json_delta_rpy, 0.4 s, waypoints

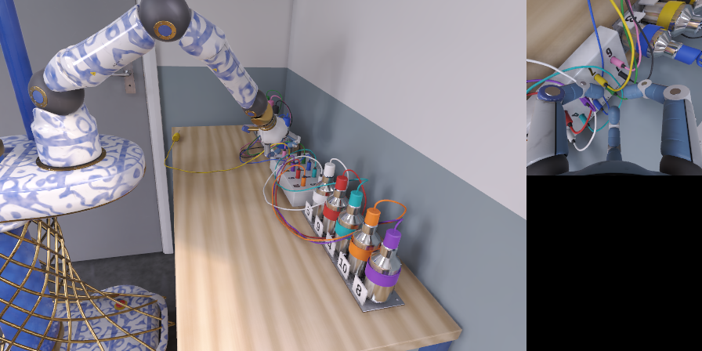R 669 102 126, 54 44 -72, 68 28 68, 31, tips 0 -24 133, 20 11 132, -20 12 132. Base. Camera 319 -874 559, 25 85 -47, 97 -25 6

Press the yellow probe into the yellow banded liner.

{"arm": {"position": {"x": -45.7, "y": 39.8, "z": 7.1}, "rotation": {"roll": 1.5, "pitch": 12.4, "yaw": -18.6}, "grip": 0.31, "thumb": {"thumb_x": 0.0, "thumb_y": -6.0, "thumb_z": 0.0}, "index": {"index_x": 5.9, "index_y": 3.5, "index_z": 0.0}, "middle": {"middle_x": -5.9, "middle_y": 3.3, "middle_z": -0.1}}, "base": {"forward": 0.0, "left": 0.1, "turn_left": 0.0}}
